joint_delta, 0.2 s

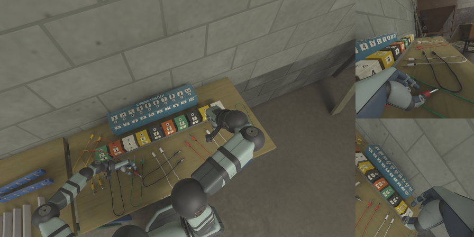R joints 165 -11 -74 100 -76 -35 2, 390 -382 1234, 0 0 -100, 100 0 0, 15, tips 13 20 104, 12 59 106, 5 36 62, -8 34 55. L joints 91 33 56 84 12 -40 -64, 456 45 832, -57 -36 -74, -52 85 -1, 6, tips 13 -26 104, 13 -53 104, 5 -36 61, -9 -34 55. Torso joints 702. Base. Camera 120 -172 1915, 45 -12 -89, -38 -92 -6

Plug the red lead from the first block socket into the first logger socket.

R500500500500500500500499t499500501i500500500m500500500r500500500 L486488494490492500490495t500494499i500505499m501500499r500500499
